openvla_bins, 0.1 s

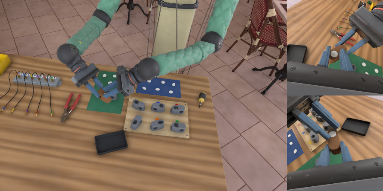R -191 -14 872, 61 77 19, -59 60 -54, 27. L -157 -14 839, -84 43 31, -16 -77 62, 25. Camera 801, 7 -63 -77

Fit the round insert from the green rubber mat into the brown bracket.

128 128 128 128 128 128 41 128 127 127 128 128 128 79
